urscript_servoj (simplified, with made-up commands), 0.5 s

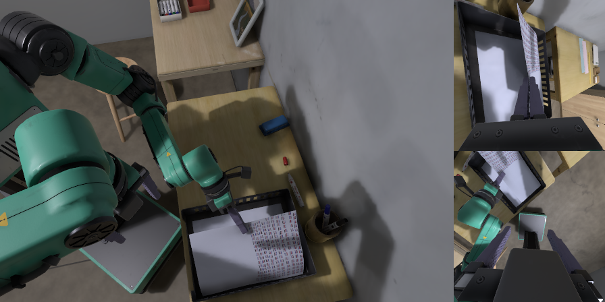R joints 120 8 -108 79 -58 84 -115, 385 68 404, 0 0 -100, 0 -100 0, 80. L joints 1 34 -26 106 17 -51 -94, 530 206 137, 64 -17 -75, 56 -56 61, 2. Torso joints 858. Camera 584 57 854, -27 39 -88, 83 55 -1
right: servoj([2.0930, 0.1344, -1.8810, 1.3792, -1.0169, 1.4658, -2.0080])
right: rq_move(0)
left: servoj([0.0198, 0.5890, -0.4540, 1.8507, 0.2981, -0.8875, -1.6324])
left: rq_move(250)
set_torso([0.858])

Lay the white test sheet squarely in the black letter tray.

right: servoj([2.0918, 0.1346, -1.8820, 1.3802, -1.0181, 1.4642, -2.0076])
left: servoj([-0.0444, 0.5833, -0.4764, 1.6973, 0.2426, -0.7996, -1.6717])
left: rq_move(255)
set_torso([0.859])
